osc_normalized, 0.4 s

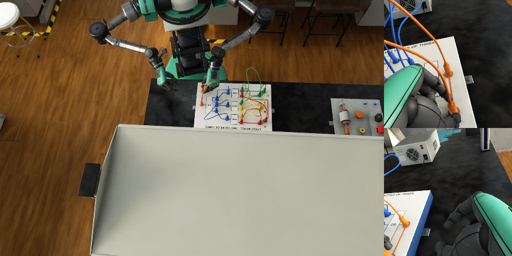R 545 -134 113, 33 66 -67, 90 -43 1, 12, tips 15 27 124, 15 66 125, 6 43 74, -10 40 66, -22 39 60. L 565 7 66, -5 -43 -90, -100 7 2, 11, tips 17 -29 124, 16 -63 125, 7 -45 64, -10 -42 57, -22 -41 52. Base. Camera 1359 -93 1396, -40 0 -92, 18 98 -8

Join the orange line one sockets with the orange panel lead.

[0.007, 0.002, 0.031, 0.000, 0.000, 0.000, 0.74, 0.000, 0.000, 0.000, 0.000, 0.000, 0.000, 0.000, 0.000, 0.000, 0.000, 0.000, 0.000, 0.000, 0.000, 0.000, 0.006, 0.045, 0.030, 0.000, 0.000, 0.000, 0.76, -0.001, -0.010, 0.006, -0.001, 0.009, 0.006, -0.006, 0.010, 0.057, 0.001, 0.025, 0.026, 0.002, 0.007, 0.044, 0.000, 0.000, 0.000]
